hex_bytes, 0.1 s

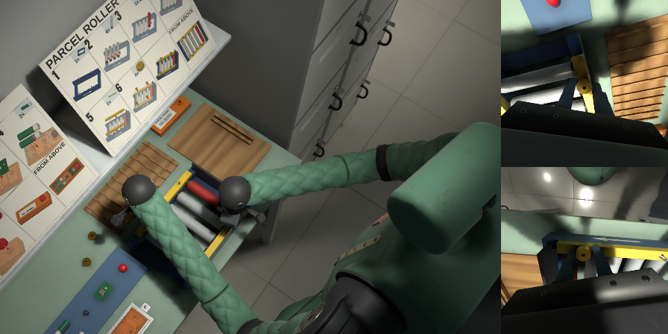R 33 1660 605, 0 100 1, -30 1 -95, 31. L -219 1658 601, 0 100 -1, -46 0 89, 31. Base. Camera 1742, 5 90 42, 100 -5 0

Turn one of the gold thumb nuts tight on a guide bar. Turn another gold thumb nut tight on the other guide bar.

8037F68018097FC611B887FA8048037FB80160BB75800800800
